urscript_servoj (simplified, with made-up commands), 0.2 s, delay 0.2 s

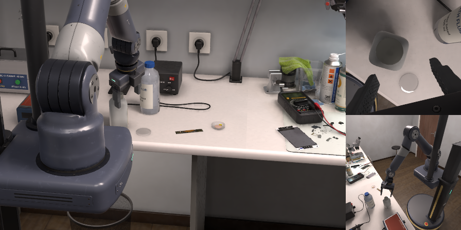R joints -87 57 83 14 22 108, 68 555 117, -7 32 -94, 56 80 23, 78. Torso joints 578. Camera 422 -1083 862, -11 89 -44, 99 13 1
servoj([-1.5202, 0.9987, 1.4479, 0.2407, 0.3786, 1.8890])
rq_move(74)
set_torso([0.578])

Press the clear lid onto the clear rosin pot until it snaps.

servoj([-1.3463, 1.0611, 1.5197, 0.8528, 0.3479, 1.5981])
